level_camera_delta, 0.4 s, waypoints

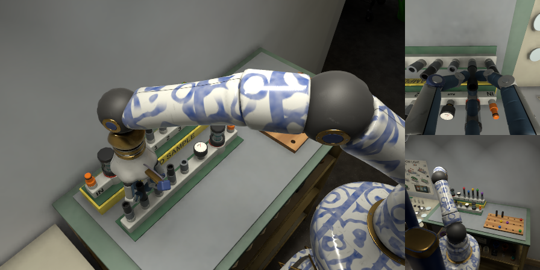R -142 648 382, -2 100 0, -96 -2 -30, 11, tips 0 -14 145, 11 7 145, -12 7 145. Base. Camera 770, -1 77 64, 100 1 0

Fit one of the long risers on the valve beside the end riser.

R500498500500500498506t500496500i503502500m497502500
